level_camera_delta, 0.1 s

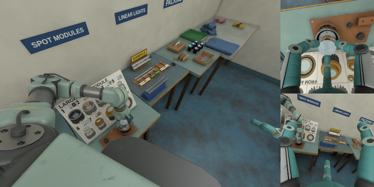R 351 271 157, -63 8 77, 76 22 61, 142, tips 0 -82 147, 71 41 147, -71 41 147. L -101 639 319, 0 100 0, -37 0 -93, 42, tips 0 29 146, 25 -14 146, -25 -14 146. Base. Head 25 50. Camera 757, 0 77 64, 100 0 0

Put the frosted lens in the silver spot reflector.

R500500500500500500500 L500511499500500500485t500496499i496503498m504503498 B500500500
